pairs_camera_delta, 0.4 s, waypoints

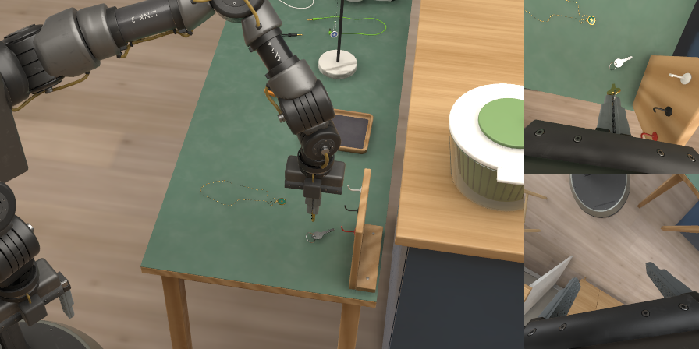R -353 242 1350, 1 68 74, 77 -48 43, 110. L 102 65 1752, 1 67 74, 99 12 -12, 1. Base. Camera 1490, -1 -68 -74

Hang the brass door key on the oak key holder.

R: position x=+0 y=+0 z=-1 rotation rx=+0.1 ry=+0.0 rz=+0.0 | L: position x=+36 y=+10 z=-15 rotation rx=-0.5 ry=+0.4 rz=+0.6 grip=+1 | base forward=+0 left=+0 turn_left=+0.0
